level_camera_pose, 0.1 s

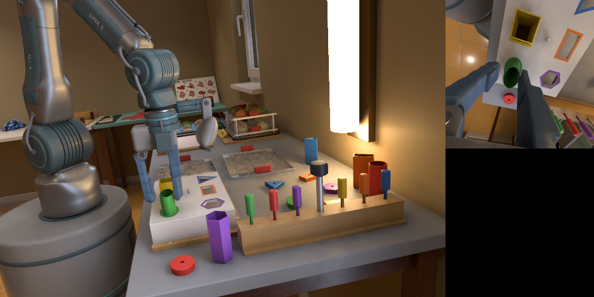R -129 246 601, 1 100 0, 99 -1 16, 38. Base. Camera 336, -3 26 96, 99 11 0
R468561400501600500599499516038 B500500500

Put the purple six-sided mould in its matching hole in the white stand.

R470552398501600500599499517038
